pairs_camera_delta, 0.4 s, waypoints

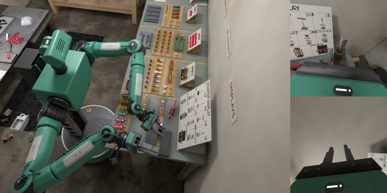R 42 223 784, 94 31 -16, -3 52 85, 35. L 98 200 1133, 75 63 21, -50 74 -45, 37. Base. Camera 1299, 1 -52 -85

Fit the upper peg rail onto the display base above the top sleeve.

R: position x=+27 y=-107 z=+64 rotation rx=+1.7 ry=-11.7 rz=+9.4 | L: position x=-31 y=-95 z=+0 rotation rx=-0.1 ry=+0.0 rz=+0.0 | base forward=+0 left=+0 turn_left=+0.0
